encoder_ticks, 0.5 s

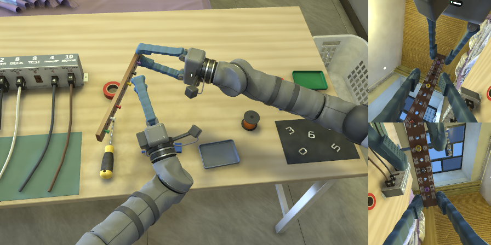R joints 51 15 -53 73 -126 9 78, 773 65 245, 73 69 0, 0 0 100, 29. L joints 64 38 -98 102 -30 -79 -121, 684 118 244, 95 -18 27, 23 -19 -95, 40. Camera 175 340 942, 44 -31 -84, -52 -86 5
2624,2221,1441,2879,615,2151,2935,29,2775,2484,930,3208,1704,1144,672,40

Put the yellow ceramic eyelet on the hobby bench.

2623,2220,1441,2880,616,2151,2937,16,2782,2490,928,3192,1695,1161,683,18
